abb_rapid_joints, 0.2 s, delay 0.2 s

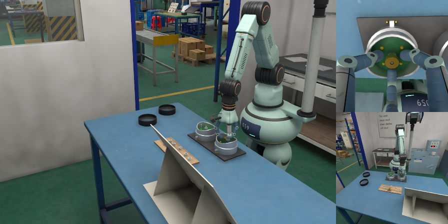R joints -18 23 128 -3 25 140, 353 118 76, -1 0 -100, -49 -87 0, 34, tips 0 -26 146, 22 12 146, -22 12 146. Torso joints 312. Base. Camera 1201 1089 749, -44 -81 -39, -88 48 0
MoveAbsJ [-18.0,22.7,128.0,-3.2,24.9,140.0], vmax, fine, tool0;
g_MoveTo 34.4;
Set_thumb [0.0,-25.6,146.1];
Set_index [21.9,12.1,146.2];
Set_middle [-21.9,12.4,146.2];
Set_torso [312.5];
Set_base [0.0,0.0,0.0];

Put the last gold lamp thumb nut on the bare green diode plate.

MoveAbsJ [-18.0,22.1,128.0,-3.2,25.6,140.0], vmax, fine, tool0;
g_MoveTo 34.9;
Set_thumb [0.0,-25.4,146.8];
Set_index [22.0,12.7,146.9];
Set_middle [-22.2,12.7,146.9];
Set_base [0.1,0.1,0.0];
